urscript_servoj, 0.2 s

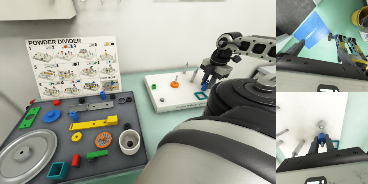R joints 81 127 -88 102 -86 84 -90, 138 -612 82, 0 0 -100, -90 43 0, 23. L joints 73 117 -53 128 -71 101 -165, 215 440 198, 0 0 -100, 0 -100 0, 110. Torso joints 442. Base. Head -47 42. Camera 97 -61 422, 51 -55 -67, -73 -68 0
servoj([1.4140, 2.2185, -1.5403, 1.7791, -1.4993, 1.4611, -1.5675]) # right
rq_move(202) # right
servoj([1.2658, 2.0402, -0.9333, 2.2274, -1.2370, 1.7684, -2.8770]) # left
rq_move(0) # left
set_torso([0.442])
set_base([0.000, 0.000, 0.0000])
set_head([-0.8227, 0.7320])

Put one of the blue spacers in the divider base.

servoj([1.4146, 2.2167, -1.5517, 1.7773, -1.5019, 1.4503, -1.5681]) # right
rq_move(255) # right
servoj([1.2655, 2.0390, -0.9320, 2.2282, -1.2370, 1.7690, -2.8750]) # left
set_base([0.000, 0.000, 0.0003])
